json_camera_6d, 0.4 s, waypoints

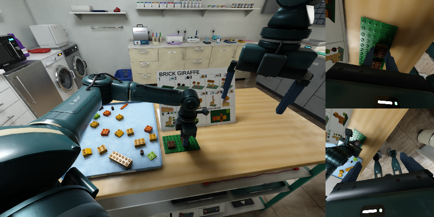R 218 -21 314, 0 81 59, 84 32 -43, 110. L 94 138 562, 1 80 60, 14 59 -80, 31. Base. Camera 486, 0 -81 -59
{"right": {"position": [0.218, -0.021, 0.314], "rotation": [0.539, -0.500, 0.678, 0.843, 0.319, -0.434], "gripper": 0.110}, "left": {"position": [0.094, 0.138, 0.562], "rotation": [0.989, -0.091, 0.113, 0.145, 0.589, -0.795], "gripper": 0.031}, "base": [0.000, 0.000, 0.000]}

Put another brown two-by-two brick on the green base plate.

{"right": {"position": [0.218, -0.019, 0.314], "rotation": [0.539, -0.499, 0.678, 0.842, 0.319, -0.435], "gripper": 0.110}, "left": {"position": [0.095, 0.143, 0.567], "rotation": [0.990, -0.094, 0.108, 0.143, 0.591, -0.794], "gripper": 0.000}, "base": [0.000, 0.000, 0.000]}
